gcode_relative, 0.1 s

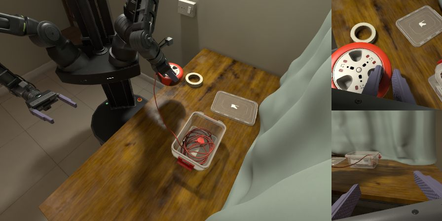R 410 -127 158, 57 81 -12, 81 -53 23, 110. L 307 397 207, -14 52 -84, 98 17 -6, 24. Camera 895 267 742, -59 9 -80, 15 99 0

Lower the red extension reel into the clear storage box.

T2 G91 G1 X6.6 Y-8.2 Z17.0 A1.0 B-0.6 C-3.9 S0.1
